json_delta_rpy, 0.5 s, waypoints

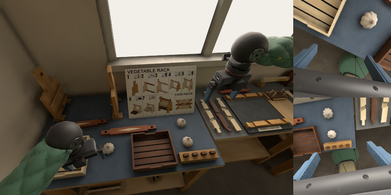R 635 -85 320, 0 0 -100, 0 -100 0, 110. L 560 465 147, 3 0 -100, 17 -99 1, 110. Camera 327 294 711, 67 -17 -72, -22 -98 2

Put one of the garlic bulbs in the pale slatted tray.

{"right": {"position": {"x": 1.9, "y": -1.8, "z": 2.0}, "rotation": {"roll": 0.5, "pitch": 0.1, "yaw": -1.5}}, "left": {"position": {"x": 47.3, "y": -79.4, "z": -0.7}, "rotation": {"roll": 6.1, "pitch": -3.5, "yaw": -1.1}}}
